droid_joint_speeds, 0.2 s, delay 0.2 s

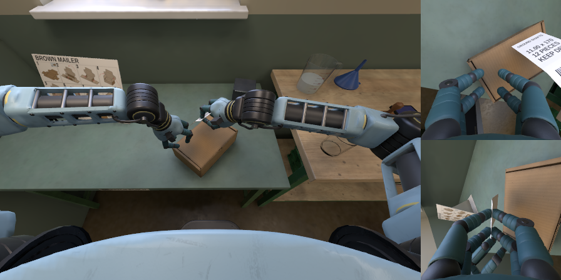R joints 74 43 -83 124 -134 55 43, 472 9 216, 53 52 -67, -44 -50 -75, 0, tips 19 -4 130, 19 7 130, -19 6 131, -19 -5 131. L joints 98 50 -106 126 -102 66 11, 410 107 160, 22 -18 -96, 35 -90 25, 22, tips 18 19 131, 19 -19 131, -19 -19 131, -19 20 131. Torso joints 720. Base. Head 0 57. Camera 112 0 607, 55 0 -84, 0 -100 0

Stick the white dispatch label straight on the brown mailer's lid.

[0.00, 0.03, 0.01, 0.11, -0.05, 0.05, 0.07, 1.00, 0.000, 0.000, 0.000, 0.000, 0.000, 0.000, 0.000, 0.000, 0.000, 0.000, 0.000, 0.000, 0.03, 0.04, 0.00, 0.11, -0.04, 0.02, 0.07, 0.80, 0.000, 0.000, 0.000, 0.000, 0.000, 0.000, 0.000, 0.000, 0.000, 0.000, 0.000, 0.000, 0.000, 0.008, 0.000, 0.00, 0.00, 0.00]
